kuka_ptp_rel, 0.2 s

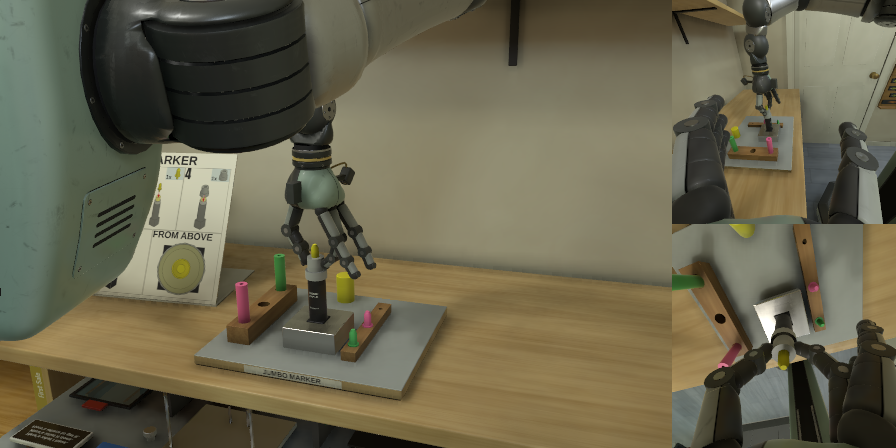R joints 106 28 -118 95 -69 13 -92, 555 -166 160, -1 0 -100, -38 -93 0, 20, tips 0 -20 144, 23 85 142, 0 18 146, -23 86 142. L joints 30 53 -22 99 -66 48 119, 493 150 310, -6 -100 -7, -99 7 -13, 126, tips 0 76 145, 23 -74 147, 0 -74 147, -23 -74 147. Torso joints 823. Camera -404 -415 519, 93 21 -29, 21 -98 -3

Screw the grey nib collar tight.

R: PTP_REL {A1 -1.45, A2 0.46, A3 2.27, A4 -0.36, A5 -1.98, A6 -1.01, A7 18.81}
R: GRIP(4.9)
